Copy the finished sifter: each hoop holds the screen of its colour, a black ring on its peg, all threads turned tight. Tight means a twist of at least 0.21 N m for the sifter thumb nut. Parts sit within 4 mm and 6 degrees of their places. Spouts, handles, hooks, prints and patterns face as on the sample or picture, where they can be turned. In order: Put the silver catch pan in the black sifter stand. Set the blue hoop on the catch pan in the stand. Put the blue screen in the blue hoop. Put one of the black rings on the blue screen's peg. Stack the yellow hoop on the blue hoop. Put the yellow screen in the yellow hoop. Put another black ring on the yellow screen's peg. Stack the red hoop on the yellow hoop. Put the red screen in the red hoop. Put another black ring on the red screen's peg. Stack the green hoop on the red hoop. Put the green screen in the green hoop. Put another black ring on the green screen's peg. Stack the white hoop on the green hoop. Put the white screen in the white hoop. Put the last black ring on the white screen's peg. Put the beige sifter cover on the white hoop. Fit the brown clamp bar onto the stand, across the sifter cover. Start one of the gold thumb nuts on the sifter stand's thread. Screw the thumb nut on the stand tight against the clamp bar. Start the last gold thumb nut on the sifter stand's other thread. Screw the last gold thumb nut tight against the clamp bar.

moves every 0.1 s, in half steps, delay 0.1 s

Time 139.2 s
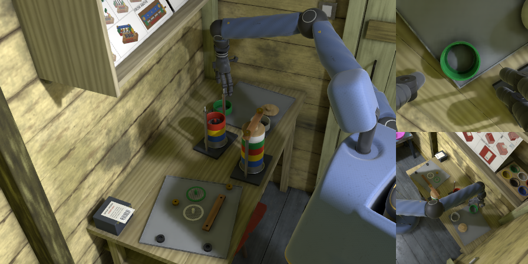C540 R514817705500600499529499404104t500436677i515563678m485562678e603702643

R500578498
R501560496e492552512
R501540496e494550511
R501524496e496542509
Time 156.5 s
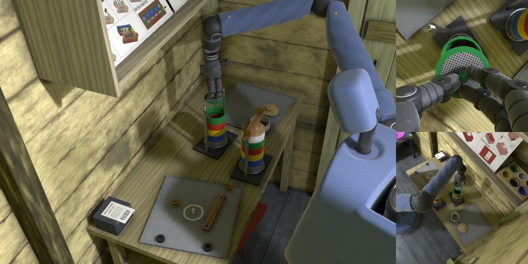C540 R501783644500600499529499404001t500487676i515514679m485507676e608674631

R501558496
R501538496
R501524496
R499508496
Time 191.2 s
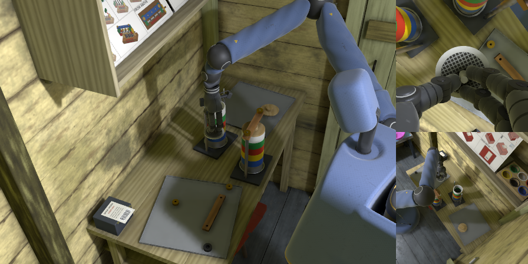C540 R500784594499600499529499404001t500487676i515514678m485507676e601673628

R515452593502500500500e541466490
R508462600e529488500
R501474606e513500503
R493490604
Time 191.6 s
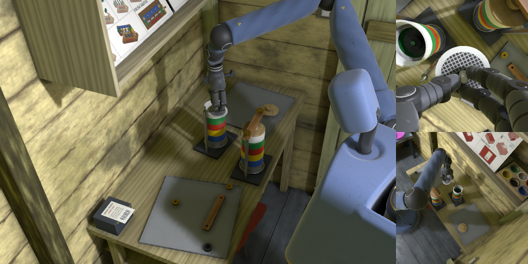C540 R504774616500600499529499404001t500487676i515514678m485507676e611665626

R486504601
R485528587504500499500
R488550570
R492560542
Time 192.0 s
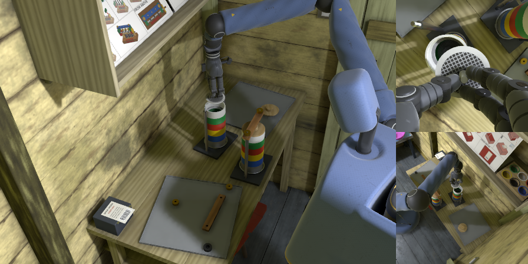C540 R502776638500600499530499404001t500487676i515514678m485507676e610668628

R497558517
R500542500
R499526494
R499510494
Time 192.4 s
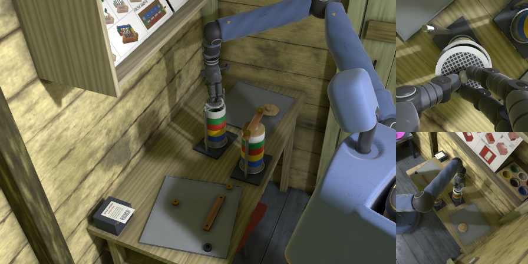C540 R501788645500600500530500404001t500487676i515514678m485507676e607675632

hold
hold
R500498498
hold
R502502498
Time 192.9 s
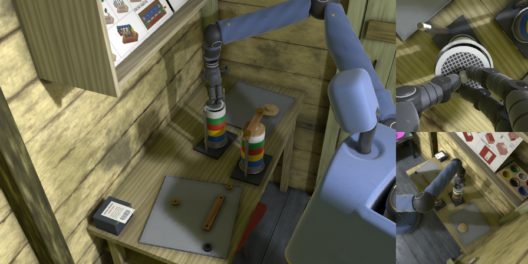C540 R501790645500600500530500404001t500487676i515514678m485507676e607676632

R502508498
R502514498
R502516498
R501518496
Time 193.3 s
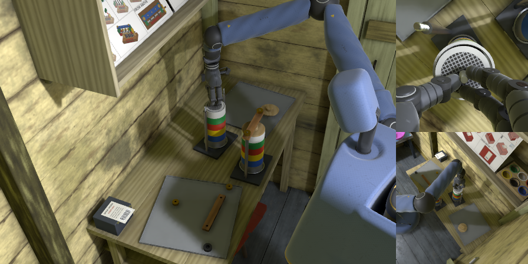C540 R501793645500600500530500404001t500487676i515514678m485507676e607677633

R501520496
R501520496
R499518496
R499514496
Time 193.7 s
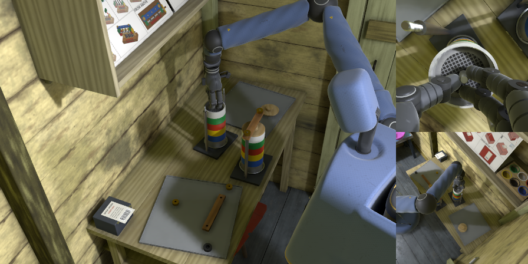C540 R501798645500600500530500404001t500487676i515514678m485507676e607680635

R500508498
R500502498
hold
hold
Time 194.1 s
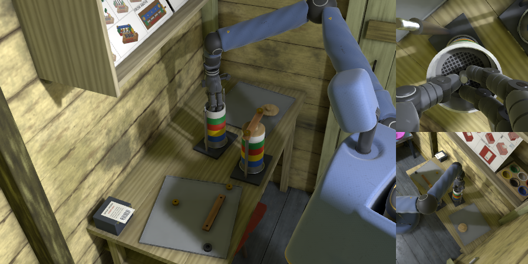C540 R501800645500600500530500404001t500487676i515514678m485507676e606682635

R501496496
hold
R501496496
hold
R501496496
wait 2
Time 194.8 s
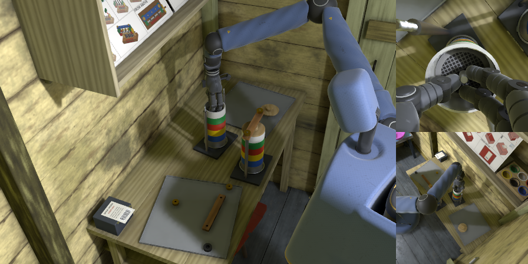C540 R501800644500600500530500404001t500487676i515514678m485507676e606682635

hold
R498496498
R498496500
hold
hold
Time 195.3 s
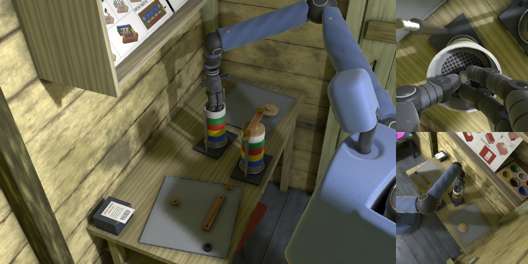C540 R501800645500600500530500404001t500487676i515514678m485507676e606682635

hold
Rt500501500i500497499
R499498496500498500500t500501500i500499500
Rt500498500i500502500m500502500
Rt500497500i500503500m500503500
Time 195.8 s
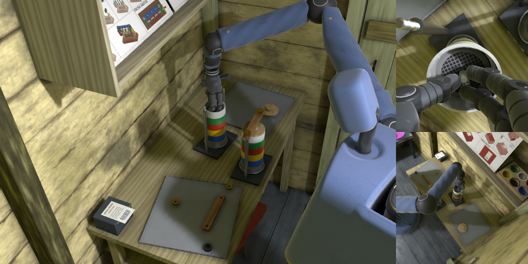C540 R501800645500600500530500405002t500487676i515515678m485507676e606682635

R502496498m500503500
R502492498
R500480498i500499500m500505501
R499462496500502500500t500499500m500505501
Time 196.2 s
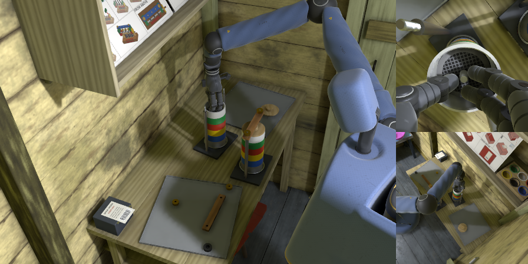C540 R501799645500600500530500405007t500484676i515517678m485510676e606682635

R499434496m500505501
R500416492t500495500i500503500m500507501
R498412472500498500500t500487500i500512500m500514501e503456473
R496420450500494500500
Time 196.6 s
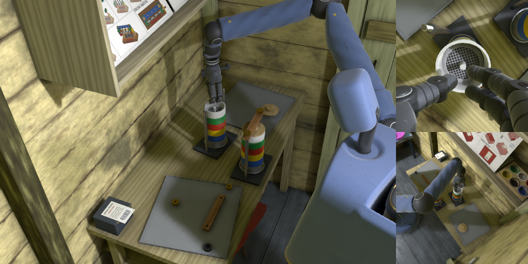C540 R501784644499600500530500405014t500481676i515518678m485517678e608676633

R494446422502488500500
R492476400500484498500
R490498392500480498500
R490510390500478500500e480494490
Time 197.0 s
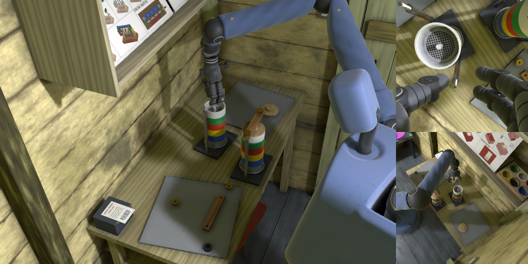C540 R500775626500600501539501408035t500470676i515528678m485528678e608668627

R494520389498476500500e476498491
R494526391498476498500e470504494
R493532393498476500500e464510493
R491536396498474500500e462512493
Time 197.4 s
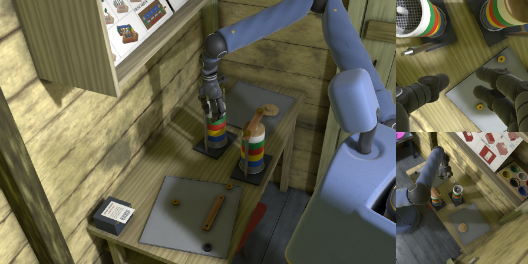C540 R498780602500600501555501417035t500470676i515528678m485528678e603666624

R493542397498474500500e456516493
R494544401498474500500e453516491
R493546397498472500500
R494546399498472500500
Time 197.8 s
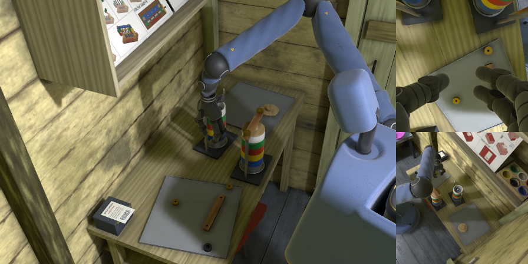C540 R496790580500600501571501430035t500470676i515528678m485528678e592668621

R494546399498472500500
R492546402498472500500e438518476
R494546399498472500500
R494546399500472500500
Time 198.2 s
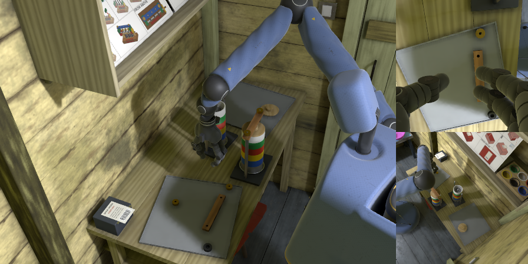C540 R494801559500600500585500447035t500470676i515528678m485528678e579671616

R494546401498474500500
R492546402498474500500
R495546403500474500500e430522455
R494546399498474502500e428524449
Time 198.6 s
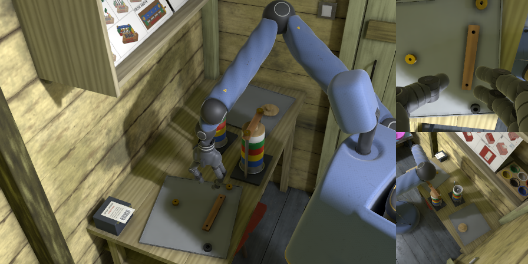C540 R493812537500600500594500466035t500470676i515528678m485528678e562676607

R494546399498474502500e431528451
R496546401498476500500e430532447
R494548401498476500500
R493548404500478500500
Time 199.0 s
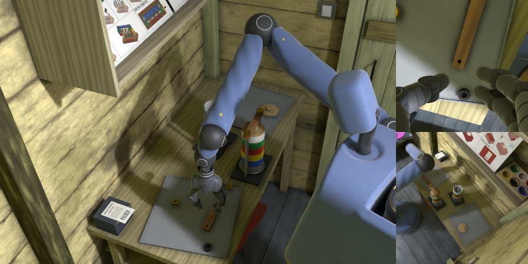C540 R491823515500600500599500484035t500470676i515528678m485528678e545681594

R494550409500480500500
R496552419500482502500
R498552441498486502500
R499548464498490500500e468536474
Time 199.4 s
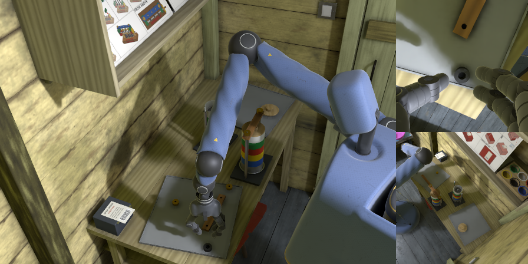C540 R489835497500600501600500500035t500470676i515528678m485528678e530689580

R500536482498494500500
R503524493
R502512500
hold
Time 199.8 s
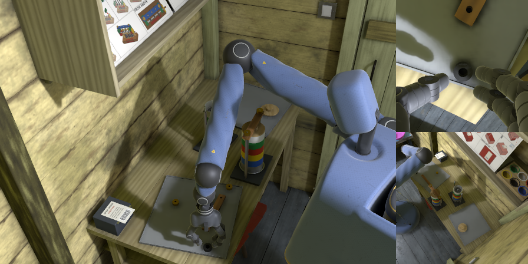C540 R489843493500600500600500503035t500470676i515528678m485528678e525695576

hold
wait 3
R502500500
R500500502
R500498500
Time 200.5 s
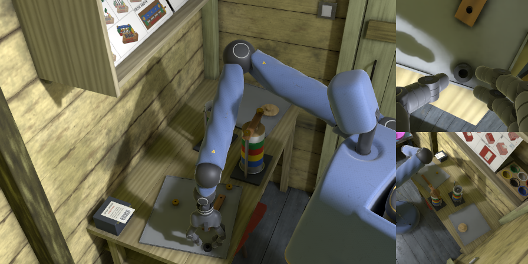C540 R489843494500600499600500503035t500470676i515528678m485528678e525696576

hold
R502498498
hold
R502504498
R502510498
R502514498
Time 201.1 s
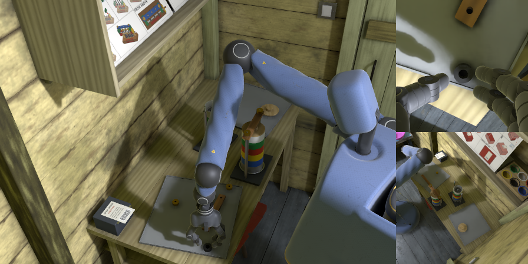C540 R489843494500600499600500503035t500470676i515528678m485528678e525696576

R502518498
R500520500
R500520500502500502500
R502516498
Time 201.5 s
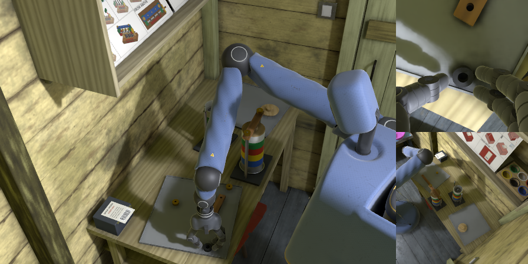C540 R489848494500600499600500503035t500470676i515528678m485528678e524699576

R502510498t500504500i500495500m500496500
R500506498t500505500i500494500m500495500
R500506498i500495500m500495500
Rt500505500i500495500m500495500
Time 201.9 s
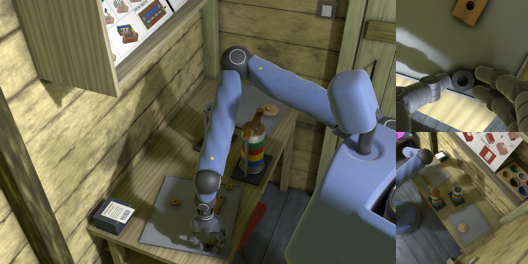C540 R489850494500600501600500503030t500473676i515527678m485526678e522701575

Rt500505500i500495500m500495500
Rm500495500
Rt500501500i500499500m500499500
Rt500503499i500497499m500497499
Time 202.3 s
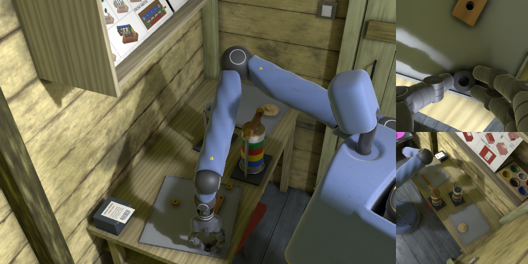C540 R489850494500600501600500503024t500477677i515525678m485523678e522701575

Rt500505498i500496499m500496499
Ri500495499
Rt500505498m500495499
R500502498
R500488498
R500468500e514476507
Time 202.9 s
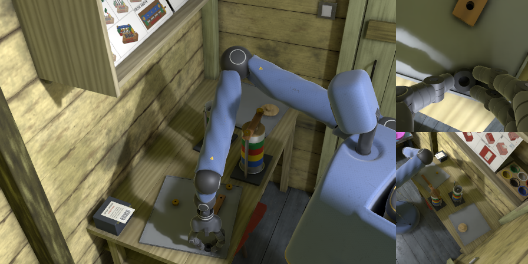C540 R489850494500600500600500503023t500477676i515524678m485522678e522701575

R502440512500504500500t500504499m500496499e528454517
R504422528500508500500t500503499i500497499m500497499e541446532
R506422552500514500500t500504499e552452553
R507430574500518500500e563456567
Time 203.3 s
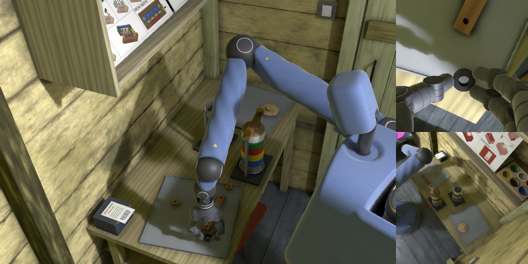C540 R489836498499600500600501499023t500477676i515524678m485522678e528692578

R505438587500520500500t500505499i500496499m500496499e568462572
R507444593500522498500t500506498e570468572
R507448595500524498500e571470567
R509450594502524500500t500505498
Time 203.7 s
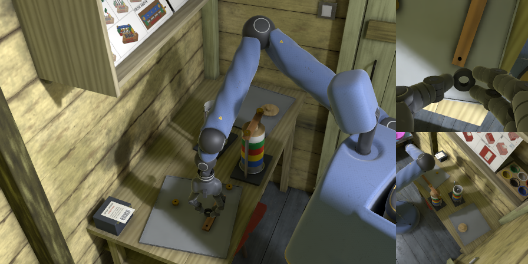C540 R491823518500600500598500482023t500477677i515524678m485522678e543683593

R509450592502524500500t500504499i500497499
R507450593502526498500m500497499
R507450595502526498500m500496499e573478548
R507450593502526500500t500505498i500496499e574476542
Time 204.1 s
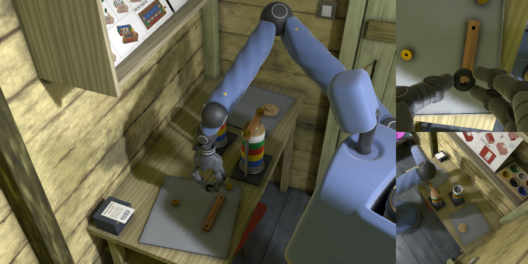C540 R493812540500600500593500463023t500477677i515524678m485522678e560677607

R507448593502528500500t500504499i500497499m500497499e571480539
R507450593502528500500e569484537
R507450593502526500500e566486533
R507450593502526500500t500505498m500496499e563486528
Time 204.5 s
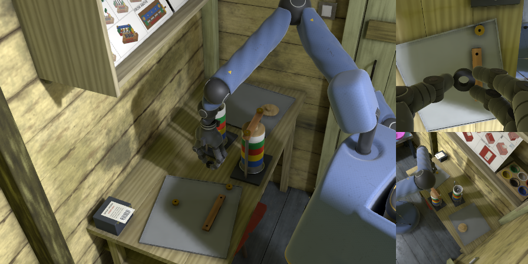C540 R495801561499600500583500445023t500477677i515524678m485522678e577672616

R507448593502528498500m500497499e560486524
R507448593502528498500e557488521
R507450593502526500500m500496499e555490517
R509450592502526500500i500496499e550490514
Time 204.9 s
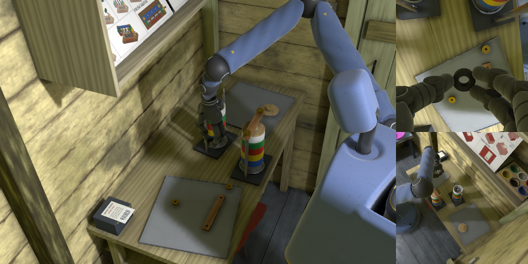C540 R497790583500600500570500428023t500477676i515524678m485522678e592669622

R507452595502526500500e544492514
R507456596502526500500e537496513
R508462598502526500500t500505499e533498510
R508466600502524500500
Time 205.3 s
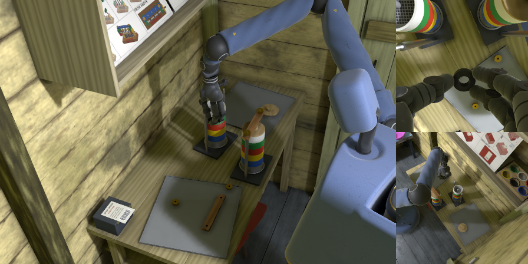C540 R499780605500600499554500416023t500477676i515524678m485522678e603667625

R508474600502522500500
R509480602502522500500
R509494602502520500500e508512511
R508508600504518499500
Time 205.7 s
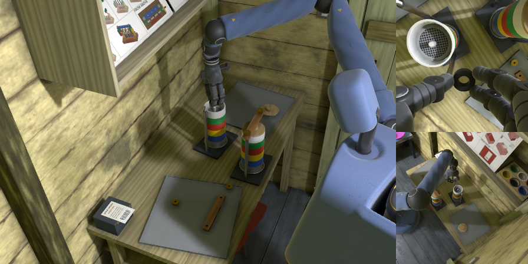C540 R501775628500600499538499408023t500477677i515524678m485522678e609668627

R507532582504514499500
R506556558502510500500
R502564530
R502558508i500497499
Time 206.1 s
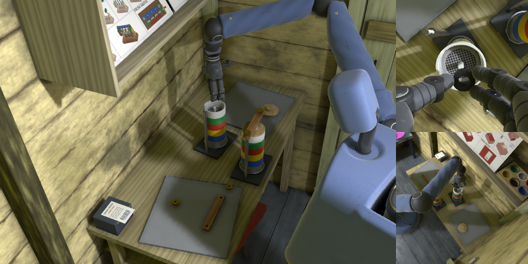C540 R503784645500600499529499404023t500477677i515524678m485522678e609673631

R501540496i500496499e492520512
R501524494i500497499
R499510494t500504498m500497499
hold
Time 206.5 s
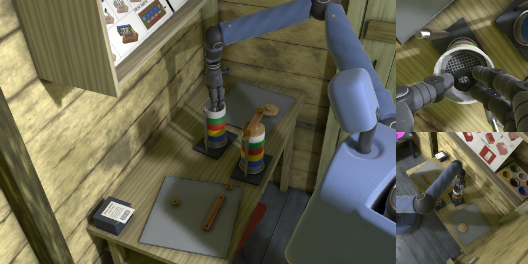C540 R503793646500600500529500404023t500477677i515524678m485522678e608678634

hold
Rt500504499
hold
hold
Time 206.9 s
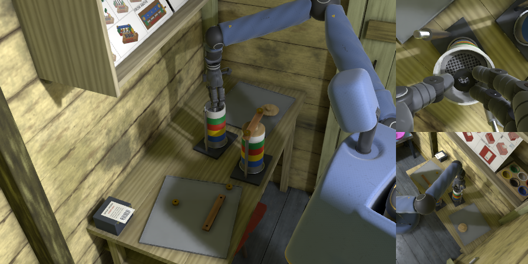C540 R503793646500600500529500404023t500477676i515524678m485522678e608678634

R499496496
R499496494
hold
hold
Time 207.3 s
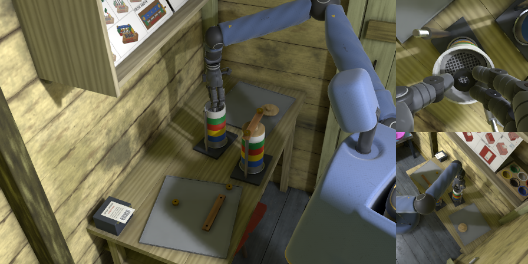C540 R502793645500600500529500404023t500477677i515524678m485522678e608678634

hold
R500500498
R500504498
R502508498
R502510498
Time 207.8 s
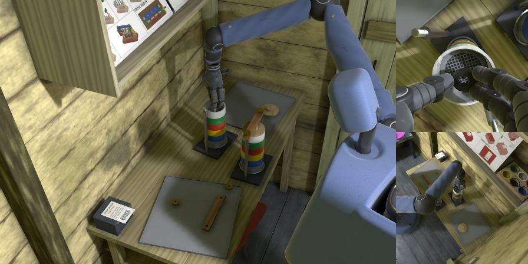C540 R502794645500600500529500404023t500477677i515524678m485522678e608679634

R500512498
R499512496
R499510496
R500506498
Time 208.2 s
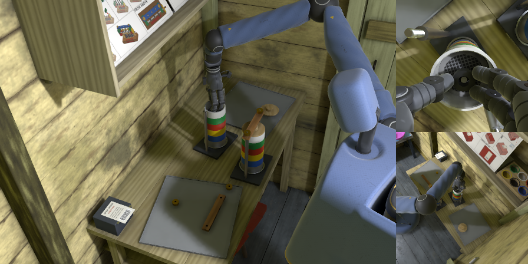C540 R502797645500600500529500404023t500477677i515524678m485522678e607680635

hold
R501498496
hold
hold
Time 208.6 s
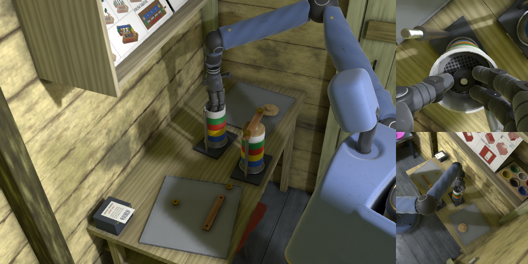C540 R503798646500600500529500404023t500477677i515524678m485522678e607681636

Rt500503499i500498500m500498499
R500496498500498500500t500501500i500499500m500499500
Rt500499500i500501500m500501500
R499494496t500498500i500502500m500502500
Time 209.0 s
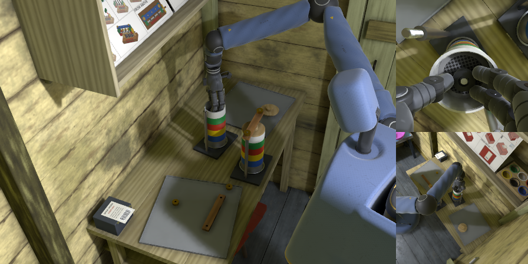C540 R502798646500600500530500405024t500476677i515524678m485522678e607681636

R499480496t500498500i500503500m500503500
R502462498500502500500t500498500m500502500
R502438498t500498500i500500499
R506420501t500496500i500502500m500504500e506462478
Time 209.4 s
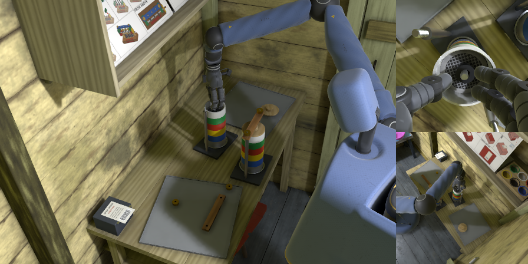C540 R503793646500600500529500404029t500474677i515527678m485525678e608679635

R521416514t500493500i500505500m500507500
R541424528
R563450546i500504500
R577478558
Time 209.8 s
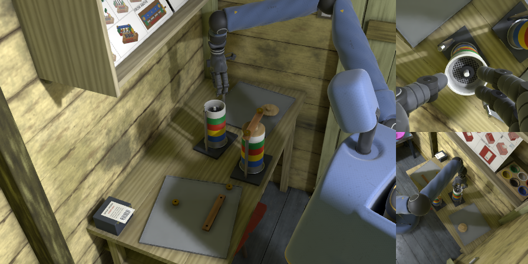C540 R509776650499600500529500404041t500467677i515531678m485531678e615671631

R582502563e560506514
R580516561
R577528558
R574538554
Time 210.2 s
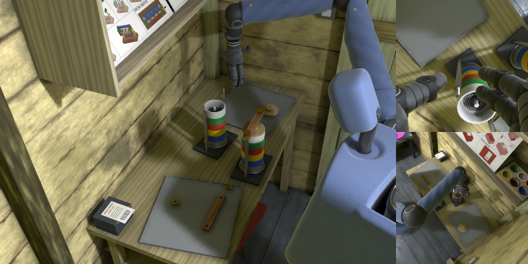C540 R527778665499600499529499404042t500467677i515532678m485532678e630672634

R572548553e547532521
R567556550
R562562544502500500500
R562568544
